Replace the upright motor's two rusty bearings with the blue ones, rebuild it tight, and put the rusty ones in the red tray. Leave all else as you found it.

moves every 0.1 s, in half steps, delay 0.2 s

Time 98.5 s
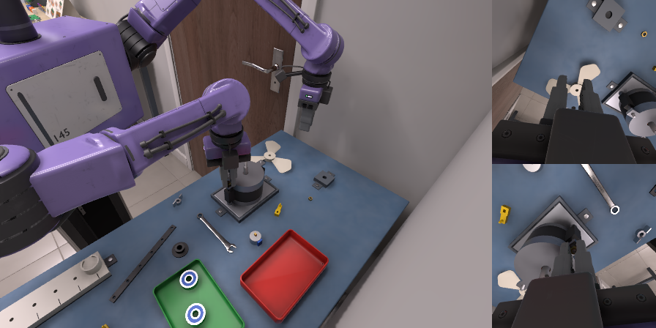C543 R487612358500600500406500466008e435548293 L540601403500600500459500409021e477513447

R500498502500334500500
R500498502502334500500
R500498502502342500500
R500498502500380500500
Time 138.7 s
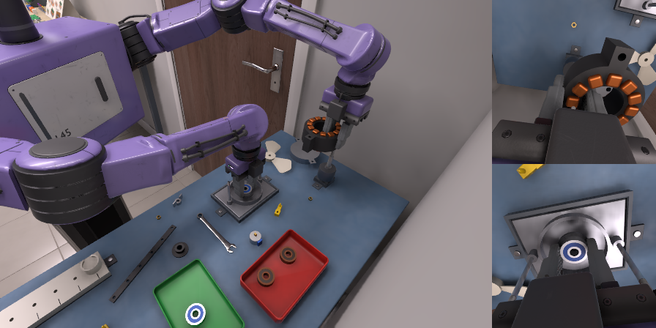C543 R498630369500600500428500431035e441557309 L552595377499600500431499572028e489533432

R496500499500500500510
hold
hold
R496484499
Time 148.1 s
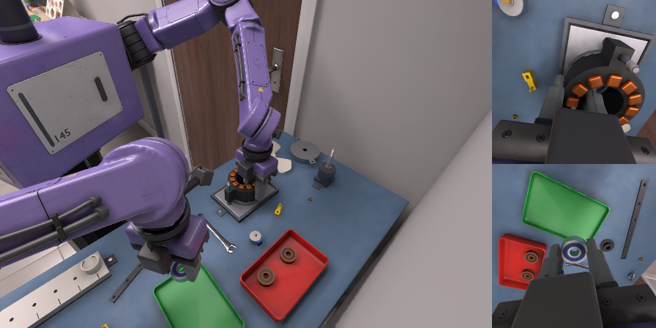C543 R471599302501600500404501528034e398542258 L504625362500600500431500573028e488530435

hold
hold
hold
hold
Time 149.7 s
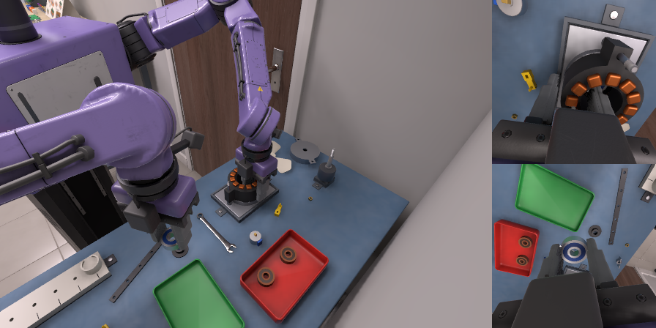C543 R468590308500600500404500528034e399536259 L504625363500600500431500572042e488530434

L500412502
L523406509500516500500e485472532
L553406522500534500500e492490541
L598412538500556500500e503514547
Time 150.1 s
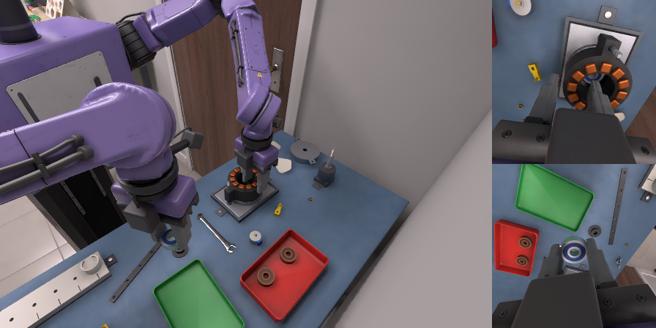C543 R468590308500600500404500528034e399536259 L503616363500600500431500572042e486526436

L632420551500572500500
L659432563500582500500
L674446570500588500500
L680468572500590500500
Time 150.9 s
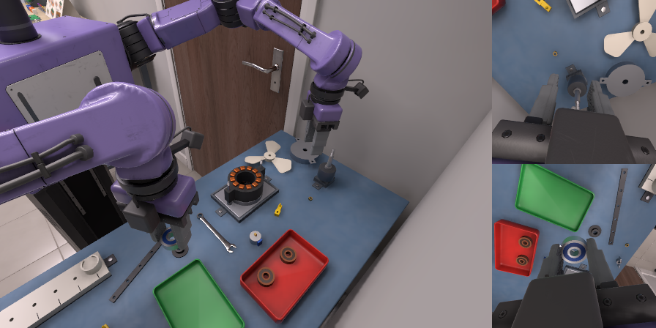C543 R468590308500600500404500528034e399536259 L543598377499600499496501600042e488533442

L542584518e515560482
L519556507
hold
hold
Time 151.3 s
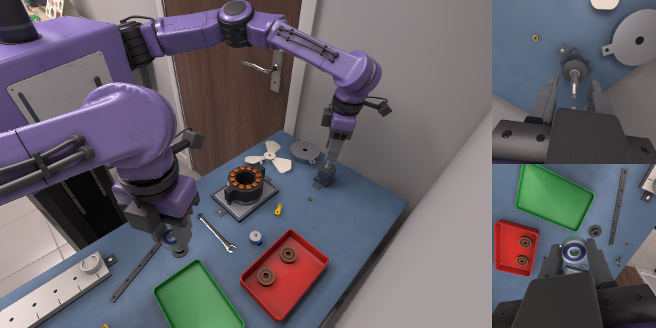C543 R468590308500600500404500528034e399536259 L556609383499600499527501596042e492543437

hold
hold
hold
L498500500
hold
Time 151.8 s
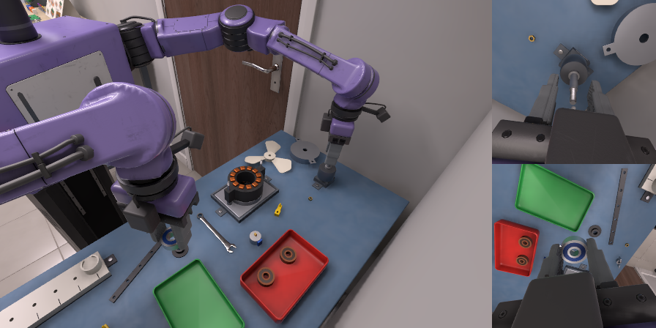C543 R468590308500600500404500528034e399536259 L556612383500600499528501596042e492546437

L500502500500500500484
L502508500
L504516501502500500500
L502524498
L502526498
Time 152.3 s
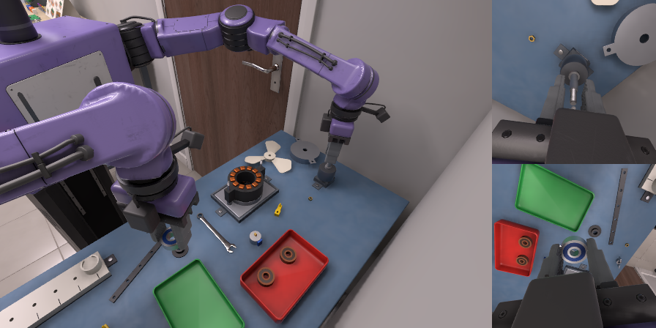C543 R468590308500600500404500528034e399536259 L556612383500600499528501596026e492546437

L500520500
hold
hold
hold
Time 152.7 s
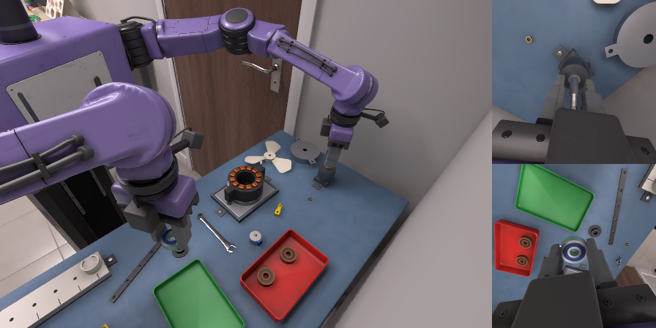C543 R468590308500600500404500528034e399536259 L556616383500600500528500596026e492548435

L500500500
hold
L500500500500500500474
hold
hold
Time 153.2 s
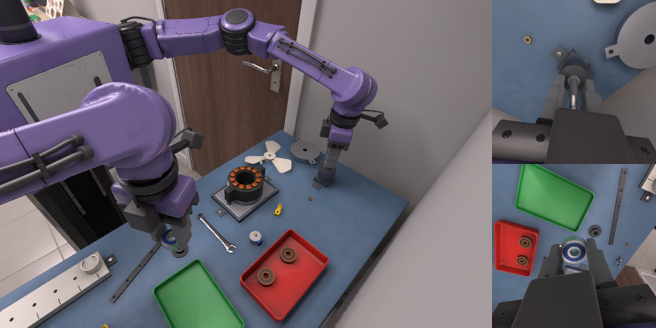C543 R468590308500600500404500528034e399536259 L556616383500600500528500596026e492548435

hold
L500492500
L500472500
L500452500
L498428500
L488418498
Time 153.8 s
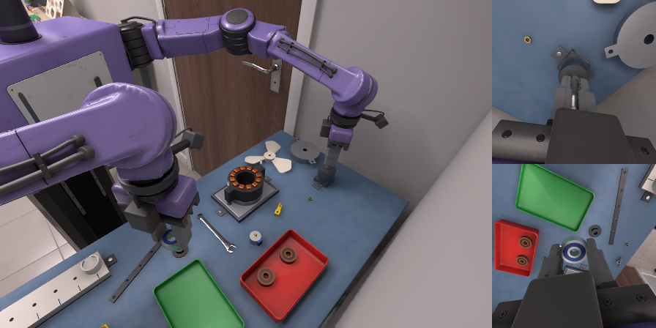C543 R468590308500600500404500528034e399536259 L556616383499600500528500596011e492548435

L467410493
L439410485
L404412476e482444556
L373418468
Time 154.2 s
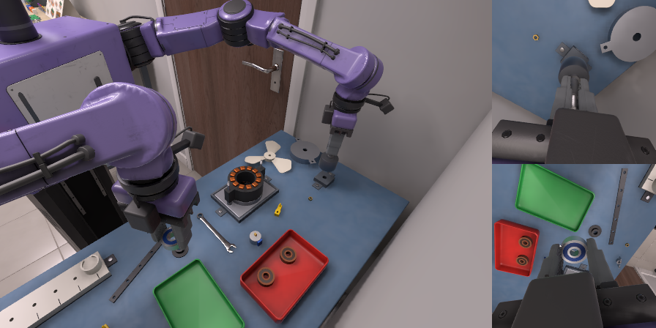C543 R468590308500600500404500528034e399536259 L555604382500600500528500596011e491543437

L352426464
L340436461
L334446460
L330460459500500500500
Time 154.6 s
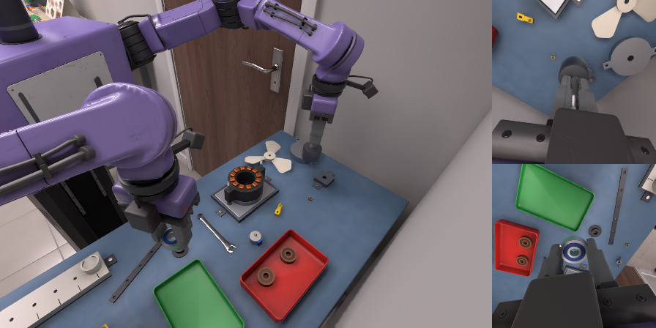C543 R468590308500600500404500528034e399536259 L538593378500600500528500596011e489534445

L328474461e476460523
L337496464e482470512
L363524470
L398552477
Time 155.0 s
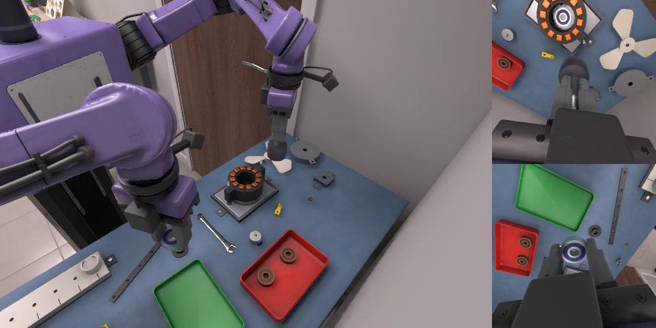C543 R468590308500600500404500528034e399536259 L514588372501600500528500596011e484526450

L438580485
L467596493
L486600498
L494588501
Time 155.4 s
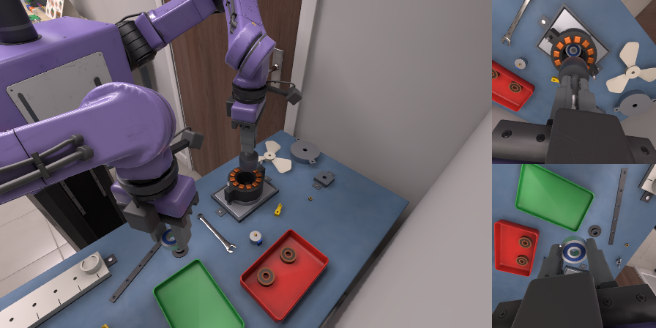C543 R468590308500600500404500528034e399536259 L499595369501600500528500596011e484525450

L498558502
L498530500
hold
hold
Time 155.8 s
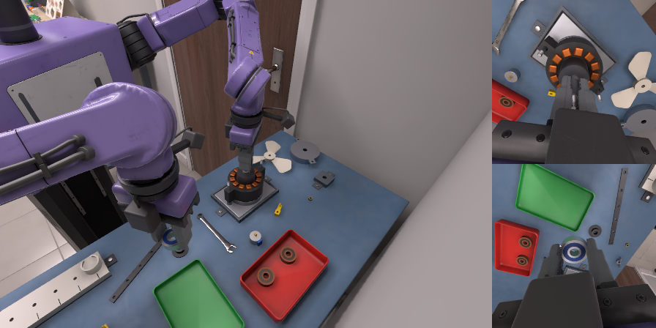C543 R468590308500600500404500528034e399536259 L498608369500600500528500596011e486530449

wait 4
L500498500
hold
hold
L500498500
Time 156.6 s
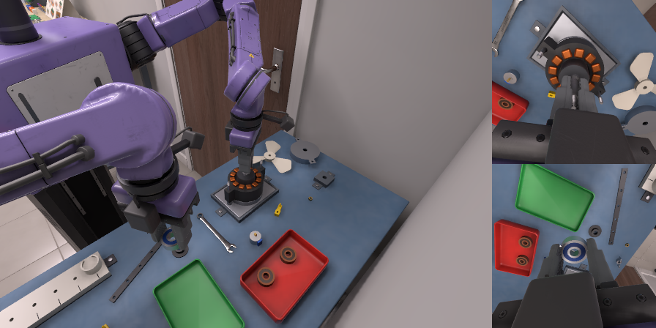C543 R468590308500600500404500528034e399536259 L498609368500600500528500596011e487531448

L500502500e504510503
L498506502e504512503
L498510502e504512503
L498512502
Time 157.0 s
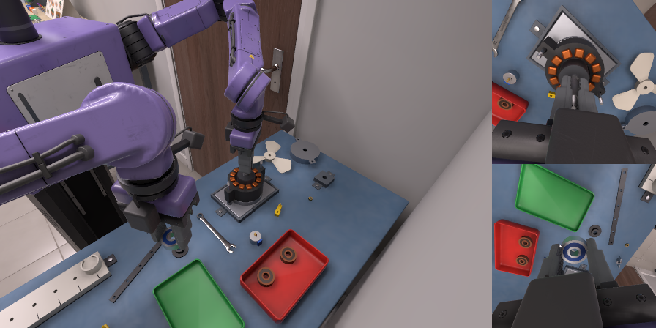C543 R468590308500600500404500528034e399536259 L498609368500600500528500596011e487531448

L498512502
L498512502
L498512500
L500512500
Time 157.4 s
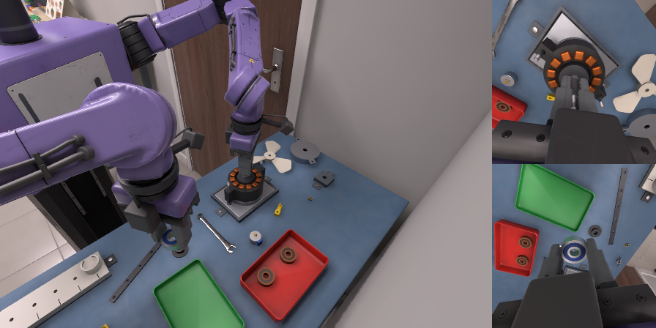C543 R468590308500600500404500528034e399537259 L498612369500600500528500596011e487533448

L500510500
hold
hold
hold
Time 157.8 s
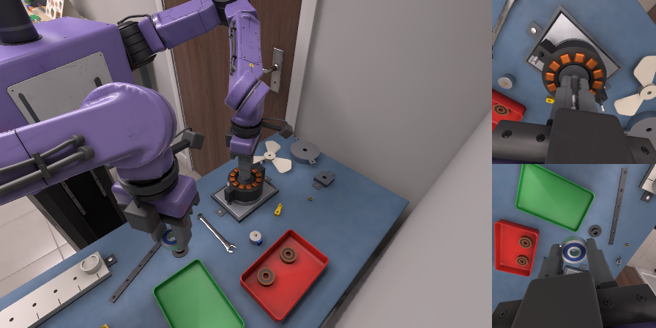C543 R468590308500600500404500528034e399537259 L498614368500600500528500596011e488534448

L498502500500500500521
hold
hold
hold
L500498502
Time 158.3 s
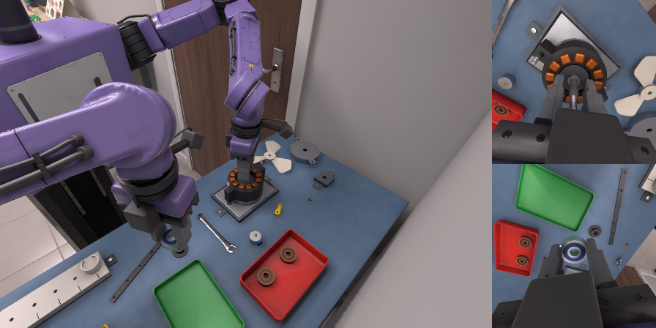C543 R468590308500600500404500528034e399537259 L498614368500600500528500596032e488534448

L500478502
L500452502
L500424500
R500498502 L502408500500498500500
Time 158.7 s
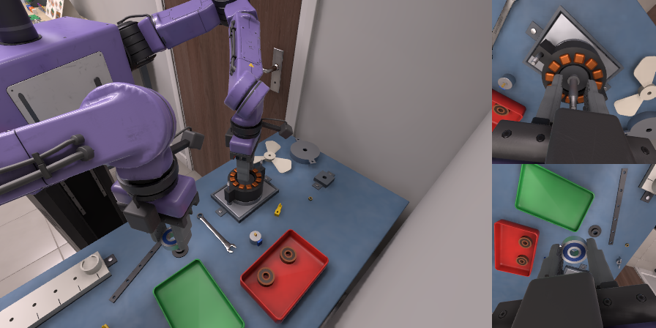C543 R468590308500600500404500528034e399537259 L498613369500600500528500596032e488534448

R511498524 L521418511500478500500
R527496554 L547444527500450500500e485476520
R545496593 L582480546500414500500e490490525
R563496626 L612508563500384500500e495500523
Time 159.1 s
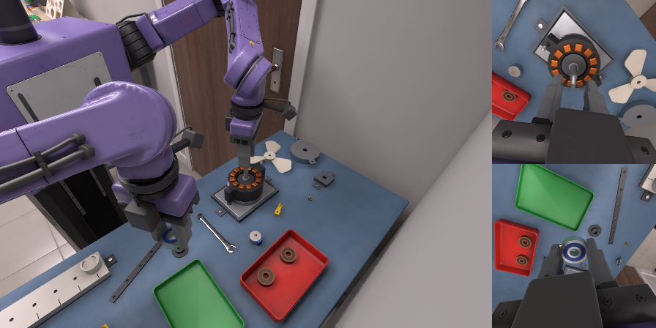C543 R468590309500600500404500528034e399536260 L499601369500600500524500597032e485528450

R572498648 L633528574500364500500e497504518
R576500657 L640540577500354500500e501508508
R576500660 L642548577500350500500e506512499
R576502662 L640556577500350500500
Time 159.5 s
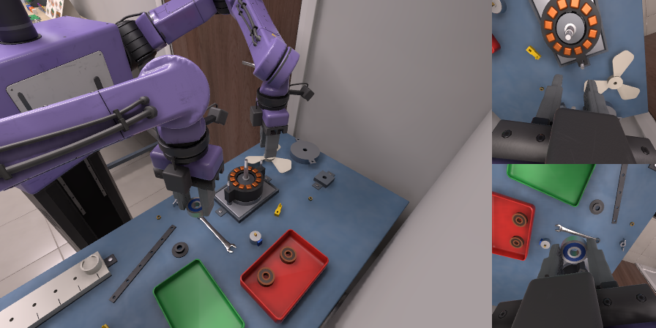C543 R477590326500600500404500528034e412535268 L514602377500600500469500595032e484527453

R576504662 L638564577500350500500
R576510660 L635572574500350498500
R568518647 L620582566500356498500e524538459
R559528626 L599590555500368498500e524546457
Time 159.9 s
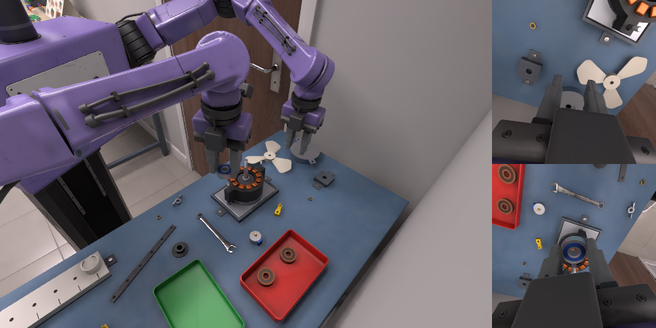C543 R488590349500600500404500528034e428535286 L535610388499600500412499547032e485529452

R540536587 L568586536500400498500e521546465
R523540550 L540572520
R511534522 L517548507
hold
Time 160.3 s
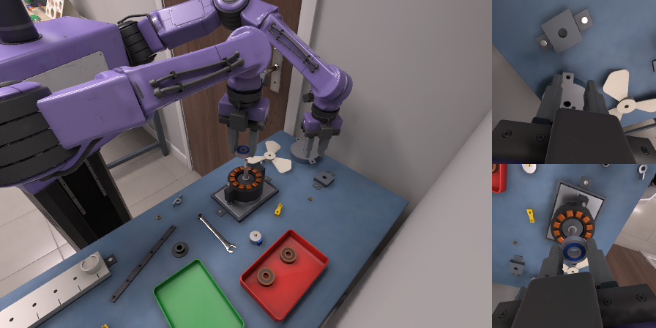C543 R497594367500600500404500528034e437537306 L549622397499600500401499485032e489535446

L500512500
hold
hold
hold
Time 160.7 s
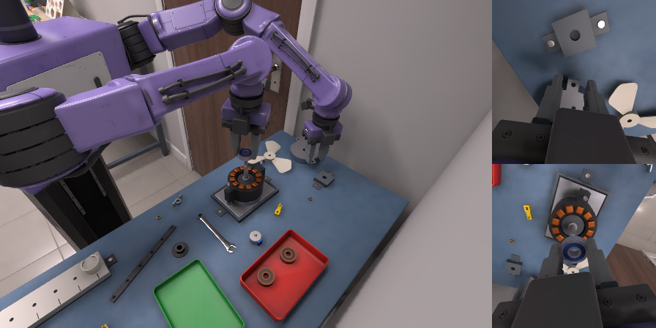C543 R497597369500600500404500528034e439540309 L551627397500600500403500477032e490538444

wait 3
R500500498
hold
hold
R500502498
R502506498
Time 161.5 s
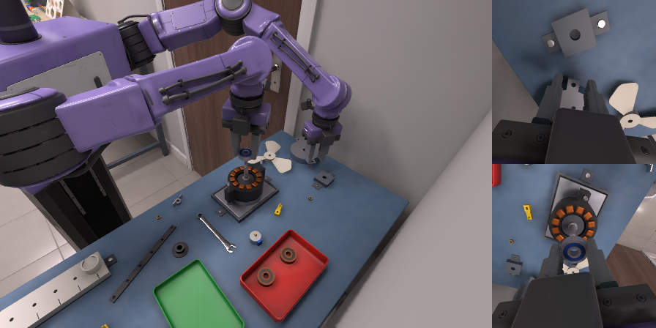C543 R498598369500600500404500528034e439540309 L551627397500600500403500478032e490538444

R502510498
R502514498
R502516498
R500516498
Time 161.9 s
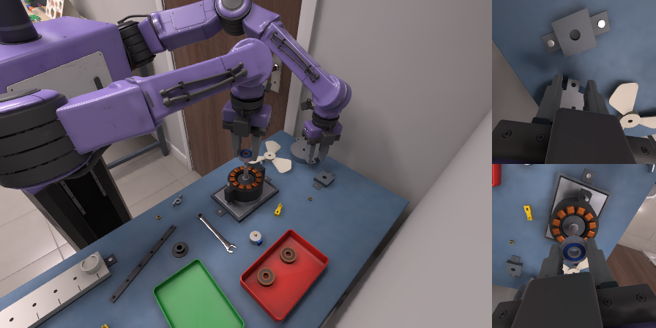C543 R498599369500600500404500528034e439541309 L551627397500600500403500478032e490538444

R500516500
R498516500
R500516500
R500516500
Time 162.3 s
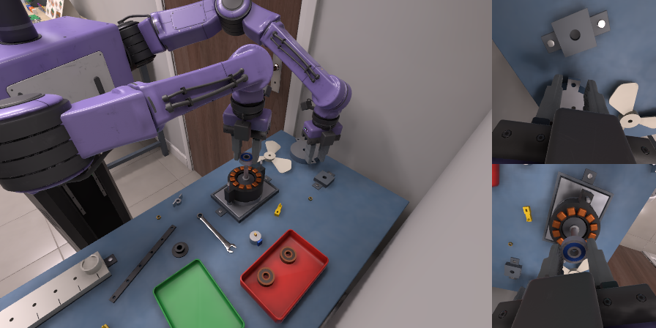C543 R498601368500600500404500528034e439542308 L551627397500600500403500478032e490538444

R500516500
R500516500
R498516500
R498516500
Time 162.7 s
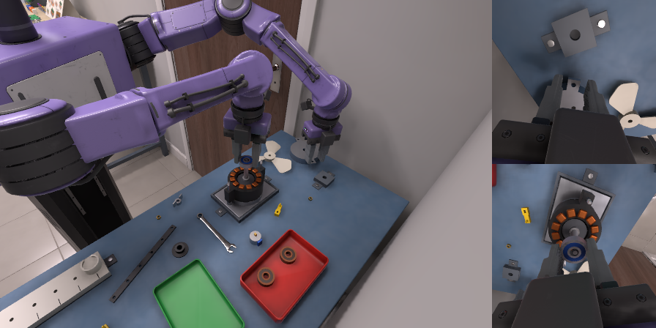C543 R498604368500600500404500528034e439543308 L551627397500600500403500478032e490538444

R498516500
R500516500
R500516500
R500516500
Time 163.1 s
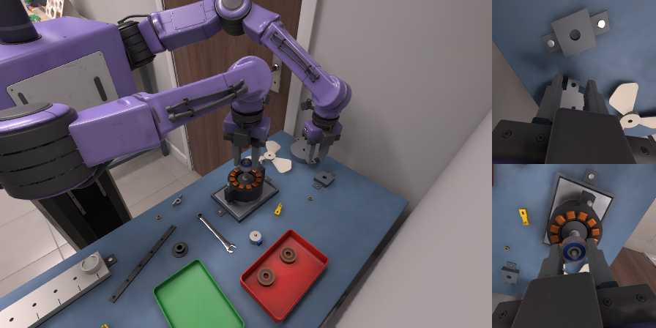C543 R498606368500600500404500528034e439544308 L551627397500600500403500478032e490538444

R500516500
R500516500
R500516500
R500516498
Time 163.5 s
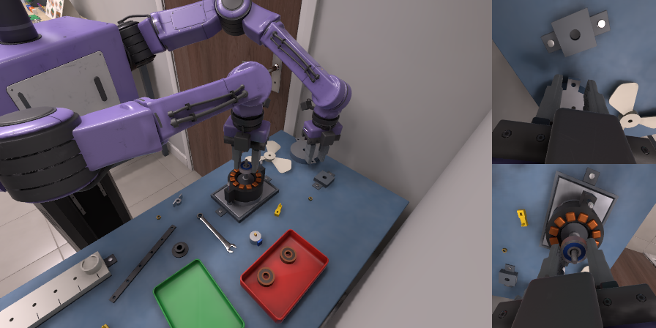C543 R498608369500600500404500528034e440546308 L551627397500600500403500478032e490538444

R500518498
R500518498
R500516500
R500516500
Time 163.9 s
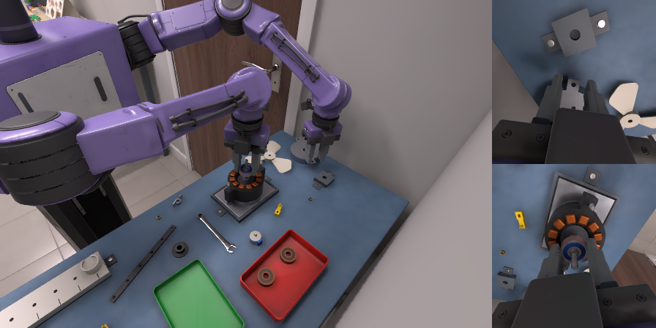C543 R498611368500600500404500528034e440547308 L551627397500600500403500478032e490538444

R500516500
R500516500
R500516500
R500516500
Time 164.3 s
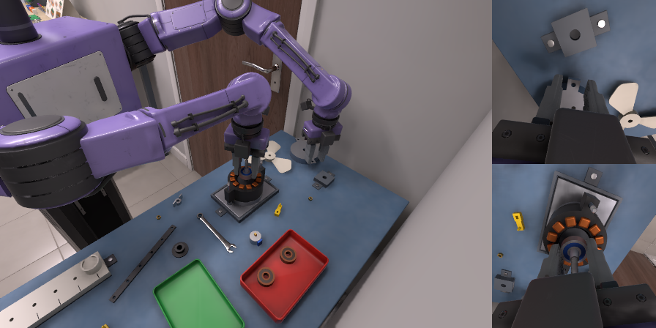C543 R498613369500600500404500528034e440548308 L551627397500600500403500478032e490538444

R498514500
hold
hold
R500502498
